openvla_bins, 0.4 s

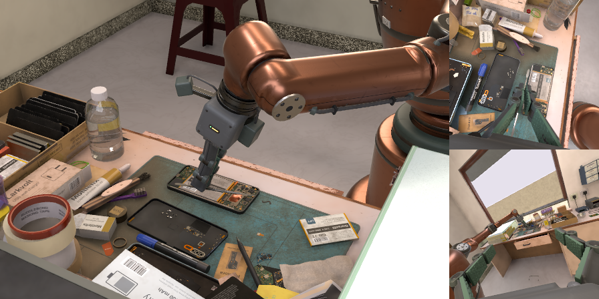R 78 -615 1500, -18 62 -77, -97 2 24, 138. L -36 48 974, -30 67 68, 51 -49 71, 3. Camera 1419, -1 -82 -57

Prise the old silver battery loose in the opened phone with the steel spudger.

128 128 128 128 128 128 255 144 115 126 99 157 87 0
